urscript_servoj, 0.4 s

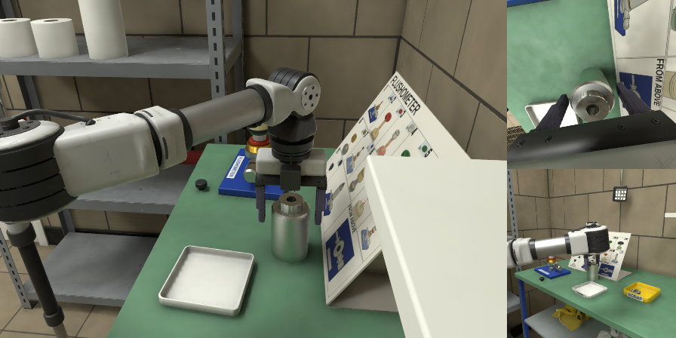R joints 46 97 -88 93 -83 91 -42, 785 13 80, 1 1 -100, 100 0 1, 87. Torso joints 565. Base. Camera 786 -557 477, -10 88 -47, 99 11 -1
servoj([0.7984, 1.6897, -1.5363, 1.6310, -1.4566, 1.5840, -0.7343])
rq_move(52)
set_torso([0.565])
set_base([0.000, 0.000, 0.0000])

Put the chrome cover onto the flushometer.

rq_move(124)
set_base([0.000, 0.000, 0.0001])
